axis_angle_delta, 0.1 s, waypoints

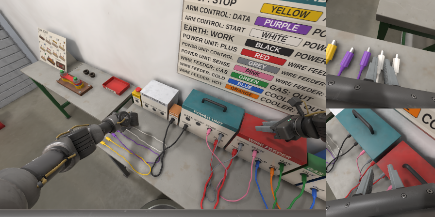R 434 -413 315, 51 28 -82, 47 -88 0, 34. L 624 277 17, 33 52 -79, 85 -53 0, 15. Base. Head 0 51. Camera 126 0 821, 62 0 -78, 0 -100 0

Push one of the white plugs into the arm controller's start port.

right position: -0.1 0.0 0.0; rotation: -0.21 -0.85 0.49 0.3
left position: -0.1 -0.1 1.0; gripper: 0.0
base: 0.0 0.0 0.0
head: 0.0 -0.7
